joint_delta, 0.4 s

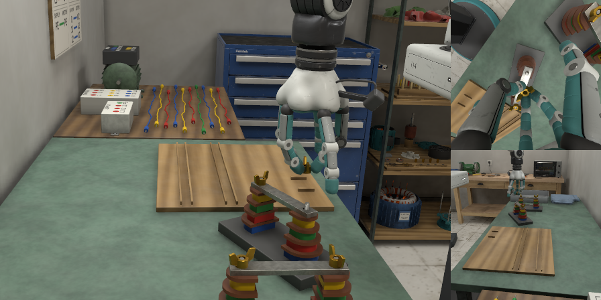R joints -35 30 111 0 40 44, 467 288 178, 0 0 -100, 99 -16 0, 12, tips 0 -14 146, 89 -29 145, 8 11 147, -9 12 146, -89 -29 145. Torso joints 763. Base. Camera 671 1071 451, -9 -95 -31, -100 9 4

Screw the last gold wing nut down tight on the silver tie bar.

R490509498507492499488t500506497i501500500m497496497r502494497l499500500 B500500500
